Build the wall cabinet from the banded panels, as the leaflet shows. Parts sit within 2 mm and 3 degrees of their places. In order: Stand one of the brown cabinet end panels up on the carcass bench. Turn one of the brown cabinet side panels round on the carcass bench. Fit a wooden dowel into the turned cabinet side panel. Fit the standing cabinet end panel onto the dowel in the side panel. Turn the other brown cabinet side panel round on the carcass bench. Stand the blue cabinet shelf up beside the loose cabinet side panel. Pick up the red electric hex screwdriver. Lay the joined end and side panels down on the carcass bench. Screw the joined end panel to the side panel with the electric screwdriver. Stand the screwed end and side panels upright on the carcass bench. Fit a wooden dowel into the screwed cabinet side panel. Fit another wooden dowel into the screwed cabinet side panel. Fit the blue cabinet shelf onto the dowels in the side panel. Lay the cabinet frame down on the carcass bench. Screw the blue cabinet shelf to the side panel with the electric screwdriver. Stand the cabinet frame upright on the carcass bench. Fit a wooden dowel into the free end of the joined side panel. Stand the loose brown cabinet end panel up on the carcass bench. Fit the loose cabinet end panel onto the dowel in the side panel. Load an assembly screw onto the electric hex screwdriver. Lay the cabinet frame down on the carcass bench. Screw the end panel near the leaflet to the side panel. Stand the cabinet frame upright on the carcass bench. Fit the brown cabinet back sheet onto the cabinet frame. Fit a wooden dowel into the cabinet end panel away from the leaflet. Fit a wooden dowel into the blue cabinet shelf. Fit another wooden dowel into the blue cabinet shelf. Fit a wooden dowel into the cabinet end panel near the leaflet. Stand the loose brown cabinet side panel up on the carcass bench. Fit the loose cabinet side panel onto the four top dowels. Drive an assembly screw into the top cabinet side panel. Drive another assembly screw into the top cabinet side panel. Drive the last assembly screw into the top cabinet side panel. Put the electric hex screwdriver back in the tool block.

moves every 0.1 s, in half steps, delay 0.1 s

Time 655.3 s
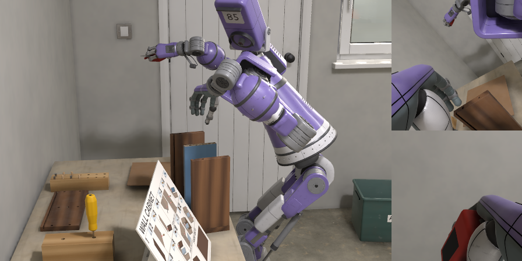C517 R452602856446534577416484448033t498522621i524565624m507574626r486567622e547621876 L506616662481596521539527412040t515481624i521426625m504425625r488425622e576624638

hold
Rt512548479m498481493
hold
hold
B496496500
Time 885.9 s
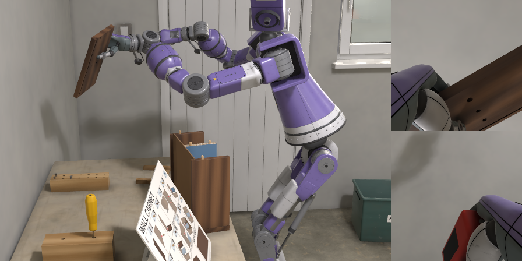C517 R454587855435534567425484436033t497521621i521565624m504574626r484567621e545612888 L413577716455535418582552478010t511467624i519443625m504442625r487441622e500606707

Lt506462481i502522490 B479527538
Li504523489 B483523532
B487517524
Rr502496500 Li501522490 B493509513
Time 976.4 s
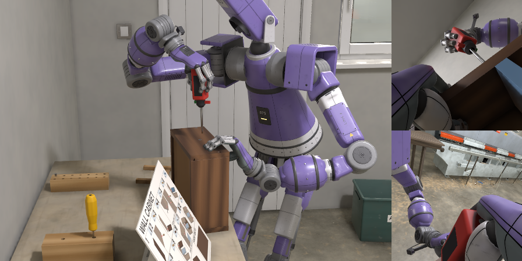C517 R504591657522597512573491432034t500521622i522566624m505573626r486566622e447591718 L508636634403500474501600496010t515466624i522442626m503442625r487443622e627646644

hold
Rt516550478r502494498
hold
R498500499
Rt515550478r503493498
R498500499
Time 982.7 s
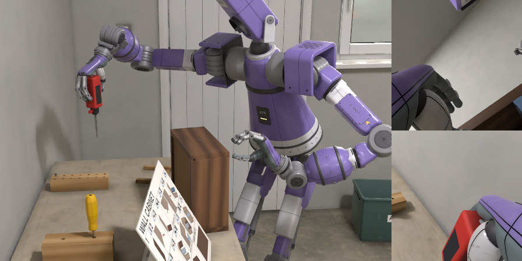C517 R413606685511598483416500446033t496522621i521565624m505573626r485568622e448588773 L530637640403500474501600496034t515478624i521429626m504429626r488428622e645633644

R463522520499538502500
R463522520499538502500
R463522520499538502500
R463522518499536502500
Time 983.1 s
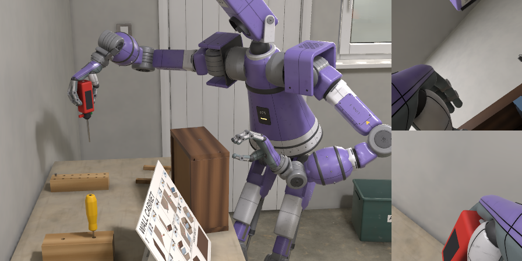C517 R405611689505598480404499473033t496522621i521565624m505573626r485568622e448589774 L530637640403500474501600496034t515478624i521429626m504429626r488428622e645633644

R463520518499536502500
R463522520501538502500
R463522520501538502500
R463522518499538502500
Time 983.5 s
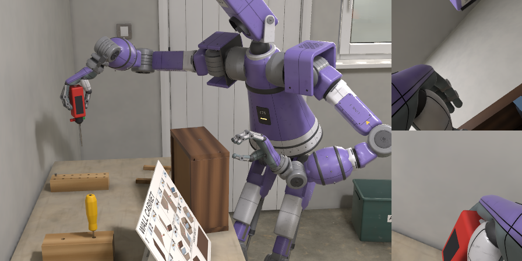C517 R396617694498598480400498501033t495522621i521565624m505573626r485568622e448591772 L530637640403500474501600496034t515478624i521429626m504429626r488428622e645633644

R463520518499536502500e494502484
R463522518499536502500
R463520518499538504500
R463522518499538502500
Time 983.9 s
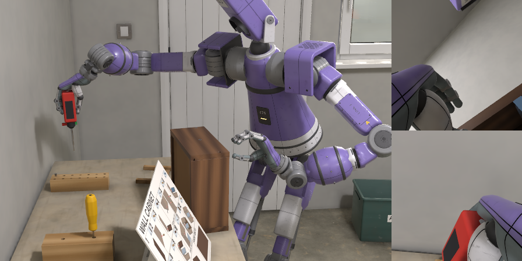C517 R387622698491598480405497530033t495522621i521565624m505573626r485568622e446592768 L530637640403500474501600496034t515478624i521429626m504429626r488428622e645633644

R463522518499536502500
R463522520499538502500
R465522519501538502500
R466522517501536502500
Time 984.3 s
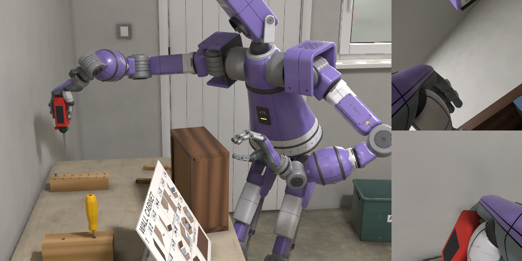C517 R378627702484597483417496556032t495522621i521565624m505573626r485568622e445595762 L530637640403500474501600496034t515478624i521429626m504429626r488428622e645633644

R461522518499538502500
R463522518499536502500
R469534520499530502500
R474546524499522502500
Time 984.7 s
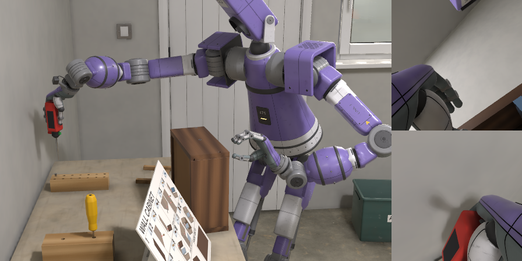C517 R370633706479597488436496576032t495522621i521565624m505573626r485568622e444598752 L530637640404500474501600496034t515478624i521429626m504429626r488428622e645633644

R483546520500512500500
R493534515
R498518506e500500506
hold
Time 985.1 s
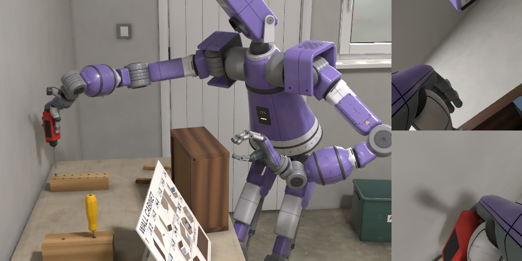C517 R367642710478597490442496581032t495522621i521565624m505573626r485568622e444601750 L530637640403500474501600496034t515478624i521429626m504429626r488428622e645633644

hold
hold
R501506504499500502500
R500514508
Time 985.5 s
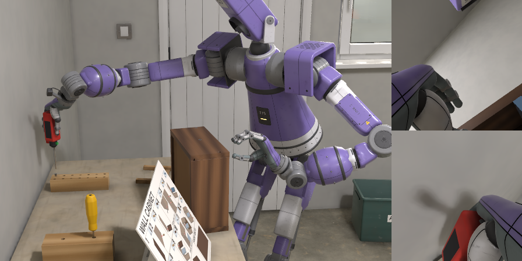C517 R367643710478597490442496581032t495522621i521565624m505573626r485568622e444600750 L530637640403500474501600496034t515478624i521429626m504429626r488428622e645634644

R498516508
R499514504
R500514500
R500510500
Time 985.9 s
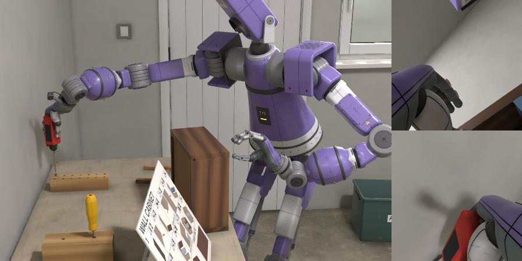C517 R366647712477597489442495581032t495522621i521565624m505573626r485568622e444602751 L530637640403500474501600496034t515478624i521429626m504429626r488428622e645634644

R502508501
R501508502
R499508502
hold
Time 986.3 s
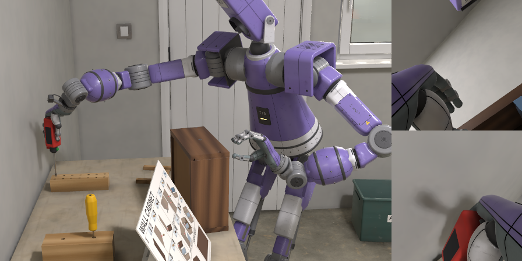C517 R366649712477597489442495581032t495522621i521565624m505573626r485568622e444603751 L530636640403500474501600496034t515478624i521429626m504429626r488428622e645634644

R499508502500500500500
hold
hold
R501508502
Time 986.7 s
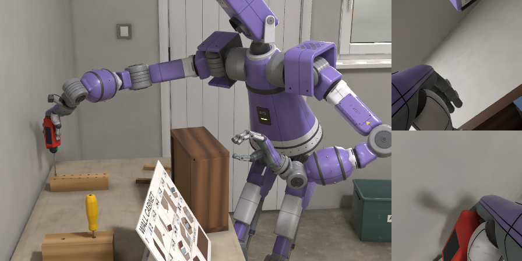C517 R366649712477597489442495581032t495522621i521565624m505573626r485568622e444603751 L530637640403500474501600496034t515478624i521429626m504429626r488428622e645634644

R502508501
R502508499
R503508497
R501508496
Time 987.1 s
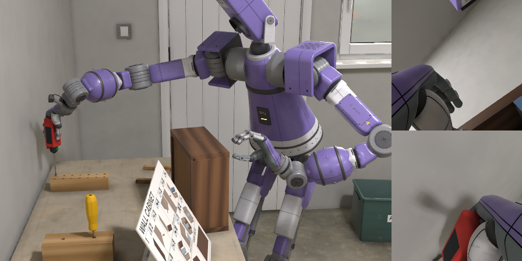C517 R366649712477597489442495582032t495522621i521565624m505573626r485568622e444603752 L530637640403500474501600496034t515478624i521429626m504429626r488428622e645634644

R499508496
R499508496
R499508498
R498508501
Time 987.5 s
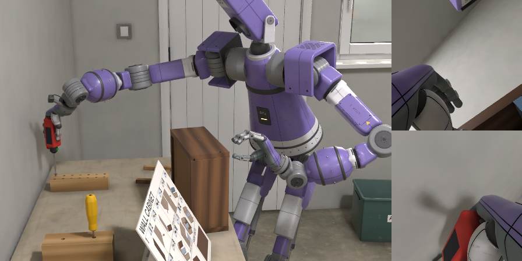C517 R366649711477597489442495581032t495522621i521565624m505573626r485568622e444603751 L530637640403500474501600496034t515478624i521429626m504429626r488428622e645634644

hold
R501508502
hold
hold
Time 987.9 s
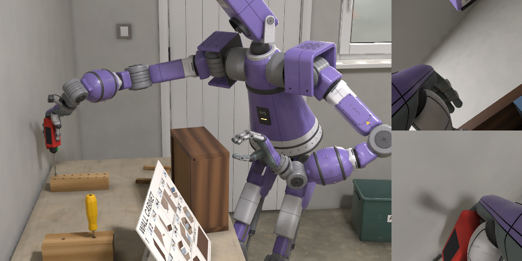C517 R366649712477597489442495581032t495522621i521565624m505573626r485568622e444603751 L530637640403500474501600496034t515478624i521429626m504429626r488428622e645634644

hold
hold
hold
hold
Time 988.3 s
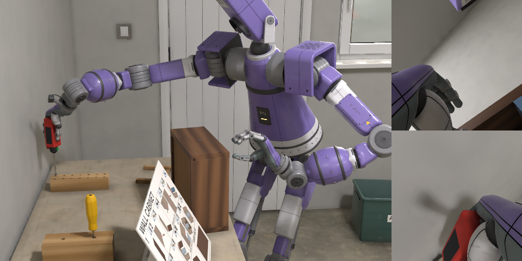C517 R366649712477597489442495581032t495522621i521565624m505573626r485568622e444603751 L530637640403500474501600496034t515478624i521429626m504429626r488428622e645634644

hold
hold
hold
hold
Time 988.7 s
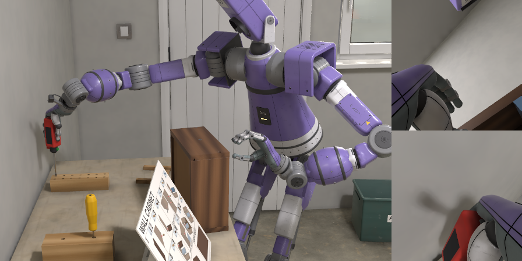C517 R366649712477597489442495581032t495522621i521565624m505573626r485568622e444603751 L530637640403500474501600496034t515478624i521429626m504429626r488428622e645634644

hold
hold
R500502500
R500496500
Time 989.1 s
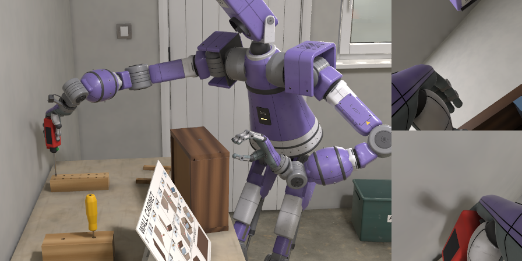C517 R366649712477597489442495581032t495522621i521565624m505573626r485568622e444603751 L530637640403500474501600496034t515478624i521429626m504429626r488428622e645634644

R500486500
R500476500
R500472500
R500472500
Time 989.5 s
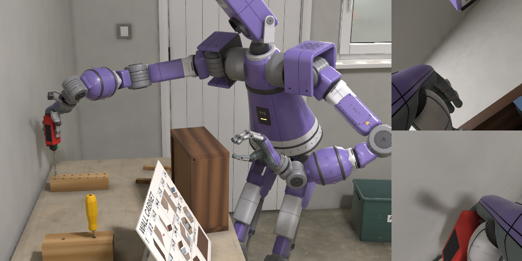C517 R366646712477597489442495581032t495522621i521565624m505573626r485568622e444602752 L530636640403500474501600496034t515478624i521429626m504429626r488428622e645634644

R500472500
R502474501
R502474501
R500472500t513547480i499474488r504491498
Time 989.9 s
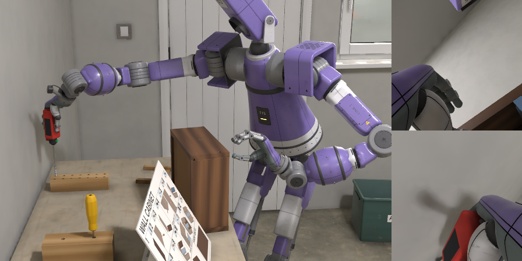C517 R366640712477597489442495581032t495522621i521565624m505573626r485568622e444600752 L530636640403500474501600496034t515478624i521429626m504429626r488428622e645634644

R500470500
R501470498
R501480498
R500492500
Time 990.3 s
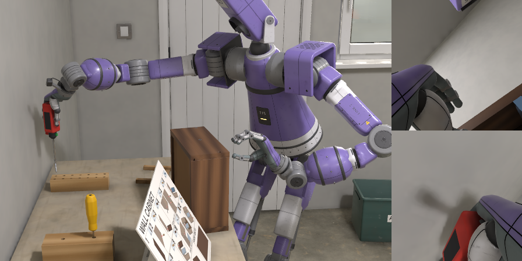C517 R366634712477597489442495581033t494522620i518565624m505573626r485568622e443598752 L530636640403500474501600496034t515478624i521429626m504429626r488428622e645634644

hold
hold
R514486488499494502500 L501502519500498500500t500503500i500497500m500497500r500497500
R528474471499486504500e501490517 L502504542502494501500t500505500i500495500m500494500r500495500
R540460456496478507500e501486523 L503508568503492503500i500495500
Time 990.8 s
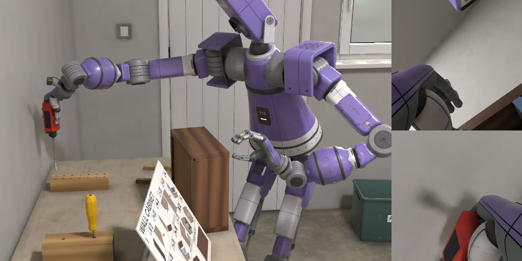C517 R367633710477597489441495580033t494522620i519565624m505573626r485568622e444598752 L530637642404500473501600496035t515479624i521428626m504428626r488427622e645634645

R552448445495472509500 L501510586503492503500
R558442438495468509500 L498504598
R557442436495466509500 L490498595498502499500
R558442434497466510500 L474494580497508497500e484530539
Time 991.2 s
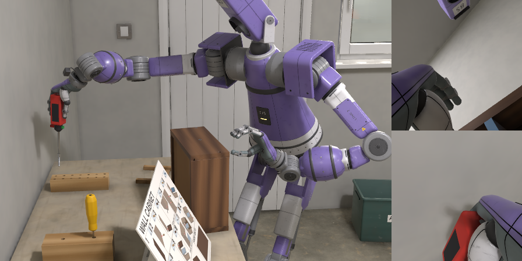C517 R378623699473594481426493567033t494522620i519565624m505573626r485568622e444596757 L530638659405499468499600498045t515483624i521423626m504423626r488423622e644641656

R560444434498466508500 L461492561495512496500e475530526
R563446437498466508500 L459494532497510497500e472524510
R569446437499464510500 L465498506e472520502
R572452442503466511500 L481500494e484510497
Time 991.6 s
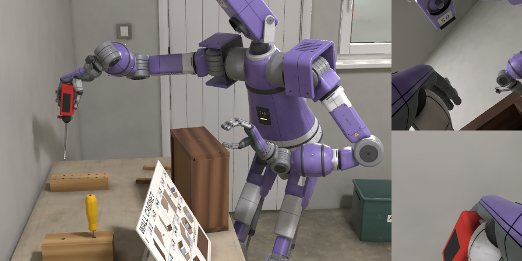C517 R391610684473592472412488546033t494522620i519565624m505573626r485568622e444593756 L523637673404500473501600496045t515483624i521423626m504423626r488423622e639648663

R576456443505466510500 Le494504498
R578460448507466511500 L500500500
R582460451507466511500e497486476
R581462453509466511500e498482472
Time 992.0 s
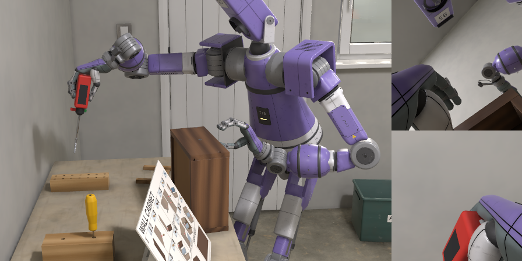C517 R408601671473591468405479521033t494522620i519565624m505573626r485568622e443592752 L520637672403500474501600496045t515483624i521423626m504423626r488423622e637650662

R581466453509468511500e498484466
R582466451509468511500e498486460
R583466452512466510500e499484456
R582464456509466511500e503478455
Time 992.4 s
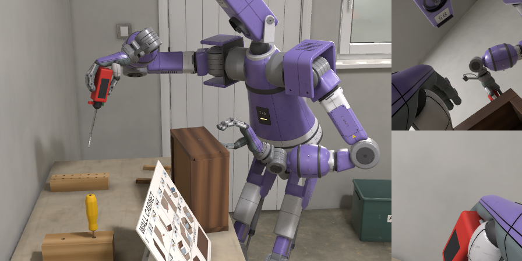C517 R426593661473590467405469495033t494522620i519565624m505573626r485568622e442588744 L520637673403500474501600496045t515483624i521423626m504423626r488423622e637650663

R583464454509466511500
R581466453509468511500
R583464452509466511500
R581464453509466511500e511468449
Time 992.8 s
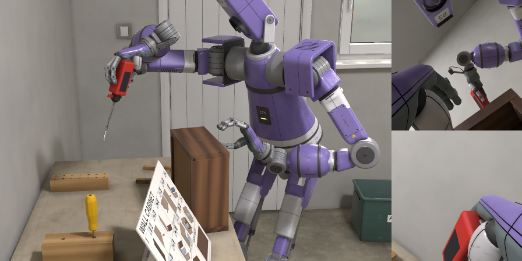C517 R444586651473590467413462469033t494522620i519565624m505573626r485568622e443584733 L520637673403500474501600496045t515483624i521423626m504423626r488423622e637649663

R580466455510468509500e515448457
R584466456510466507500e517450457
R584468458511466505500e521462452
R582474462510466501500e521476452
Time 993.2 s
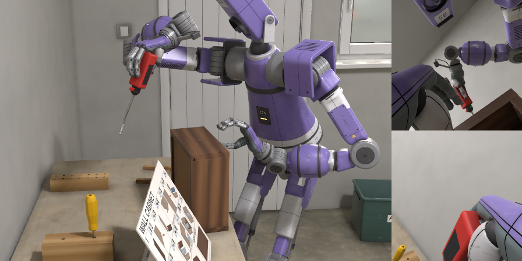C517 R462578640474591467427460445033t494522620i519565624m505573626r485568622e447575722 L520637672403500474501600496045t515483624i521423626m504423626r488423622e637649663

R583476469510466495500e518482460
R578484476510468488500e519484464
R578486478510468486500 L500500500
R575492481512468483500
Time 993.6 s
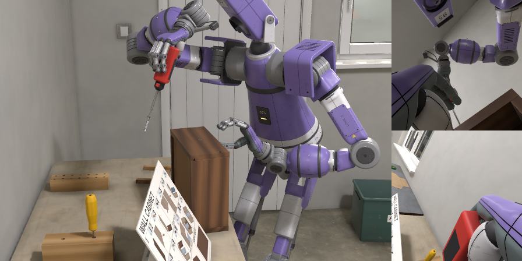C517 R481574633485594469443467425033t494522620i519565624m505573626r485568622e451570712 L520637672403500474501600496045t515483624i521423626m504423626r488423622e637649662

R572490482510470482500
R570494482510472482500
R572492482512470483500
R570494482512470483500
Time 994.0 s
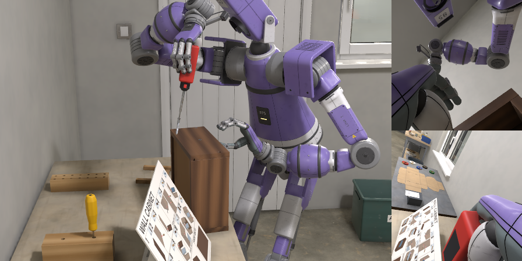C517 R498573629505597476458480411033t494522620i519565624m505573626r485568622e456569704 L520637672403500474501600496045t515483624i521423626m504423626r488423622e637649662

R570496482510472482500
R565510484510474482500
R554524487508476486500
R531534493504486493500
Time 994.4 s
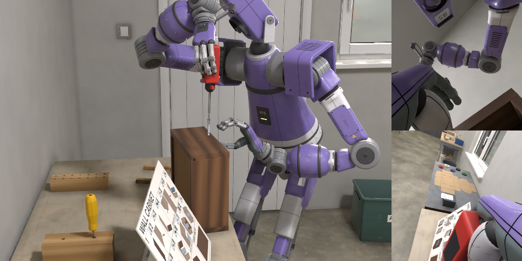C517 R514573626522597488477493403033t494522620i519565624m505573626r485568622e462571696 L520637672403500474501600496045t515483624i521423626m504423626r488423622e637649662

R511534497
R500522500501500498500
hold
hold
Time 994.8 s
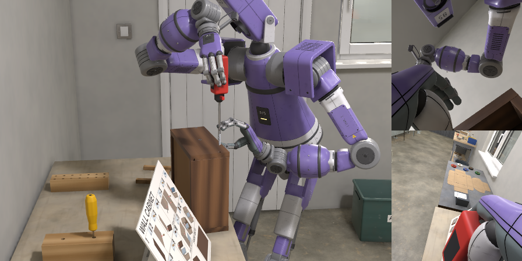C517 R519580625526596491483496402033t494522620i519565624m505573626r485568622e462576694 L520637672403500474501600496045t515483624i521423626m504423626r488423622e637649662

hold
L483500495t500495500i500505500m500506500r500505500
R500498500499500502500 L461500490t501486498i500508499m500504499
L449500489t500498500i500502500m500502500r500502500
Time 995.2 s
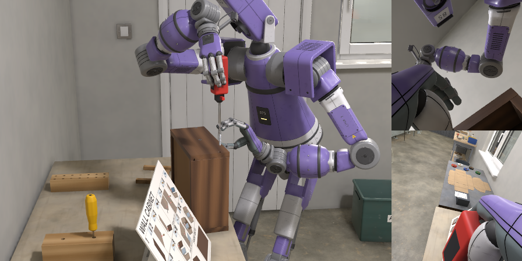C517 R519580625526596491483496402033t494522620i519565624m505573626r485568622e462577694 L519637672403500474501600496043t515482624i521424626m504424626r488424622e636650662

L448500486t501493499i500505499m500503499r500501500
L448500486t502479494i499513497m500509498
L448500486t500498500i500502500m500501500
L455500489t499509502i500495501e459518504
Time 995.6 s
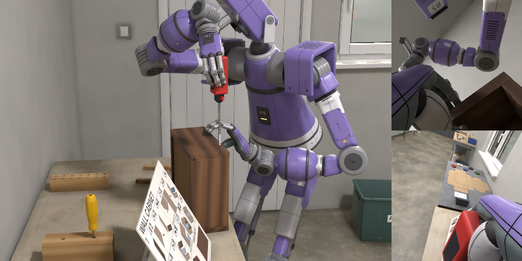C517 R519580625525596491483495402033t494522620i519565624m505573626r485568622e462576694 L507637669403500474501600496021t516469622i521434624m504431624r488428622e626656663

L463498491t499514503e467514505
L480500496e483506501
L494500498t500502500e496502501
Rt515547481i501473487m500480492r504492498
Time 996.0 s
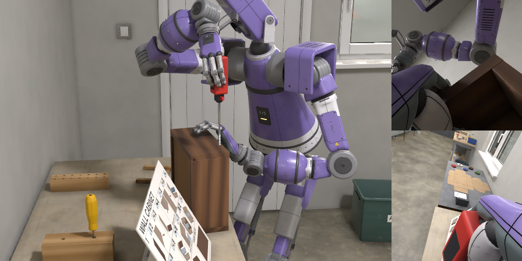C517 R519580625526596491483495402033t494522620i519565624m505573626r485568622e462576694 L499637667403500474501600496035t515479625i521429625m504429625r488428622e619659663

hold
Ri499475489 Lt500497500i500502500m500502500r500503500
Ri495479491r502492498 Lt500495500i500504500m500505500r500506500
Li500504500
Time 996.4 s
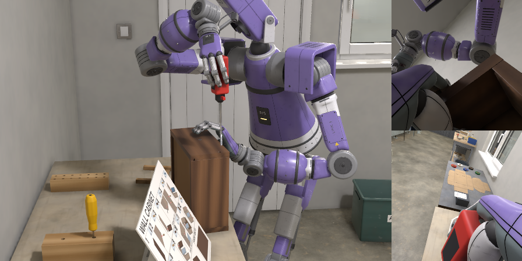C517 R519580625526596491483495402032t496522621i526563624m506573626r487568622e462576694 L499637667403500474501600496033t515477624i521429625m504429625r488429622e619659663

Lt500496500i500504500m500505500r500506500
Ri496477490 Lt500496500i500504500m500505500r500506500
Lt500496500i500504500m500505500r500506500
Lt500496500i500504500m500505500r500506500
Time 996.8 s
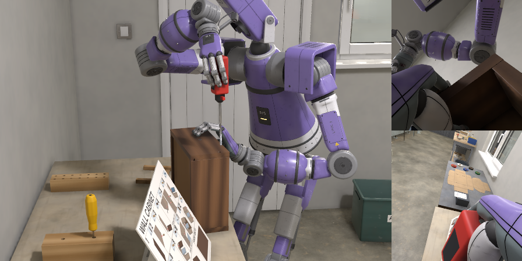C517 R519580625526596491483495402032t496522621i523564624m506573626r486568622e462576694 L500637667403500474501600496022t515472624i521435625m504435625r488436622e619659663

Ri499475489 Lt500496500i500504500m500505500r500506500
Lt500496500i500504500m500505500r500501499
Lt500501500i500505500m500499500
Ri496478490 Lt500493498i500503499m500502499r500503499
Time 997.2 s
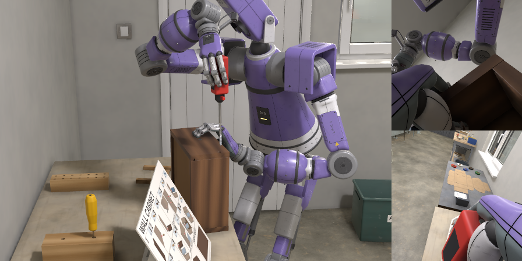C517 R519580625526596491483495402032t495522621i524564624m506573626r486568622e462576694 L500637667403500474501600496014t515468625i521439625m504440626r487441622e619659663

Lt502479493i500511496m500507497r500503499
Lt504466485i499518492m500512495r501505498
Lt504464482i499521491m501513494r501506498
Lt504464482i499522491m501513494
hold
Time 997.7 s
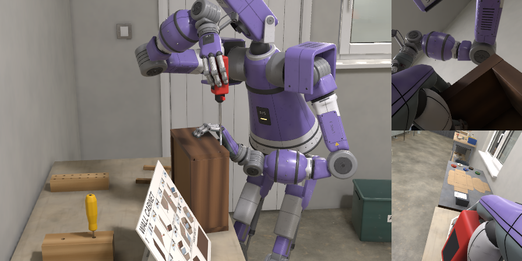C517 R519580625526596491483495402032t496522621i524564624m506573626r486568622e462576694 L500637667403500474501600495010t516465624i523440625m504441625r488441622e619659663

Rt515547481i496477490 Li495521490
Lt504463481i490521490
hold
R498500501 Li490522489
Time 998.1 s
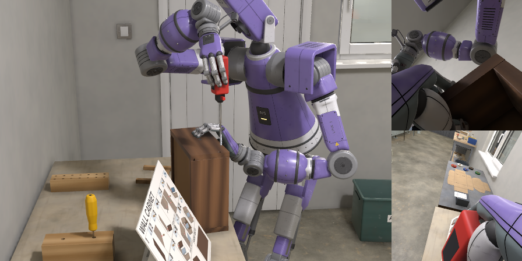C517 R519580625526596491483495402032t496521621i523564624m506573626r486568622e462576694 L500636667403500474501600496010t517466624i529441625m504442625r488442622e619659663

R497504503
R495510503
R495514503e491504510
R494512505
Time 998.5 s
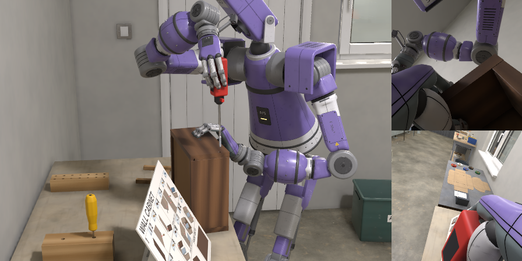C517 R518582625526596491483495402032t496521621i523564624m506573626r486568622e461578694 L500637667403500474501600496010t516466624i526441625m504441625r488442622e619659663

Ri497476489r503492498
R499500502
Lt506464481i494524488m501513494r501506498
Rt515548480i500474488
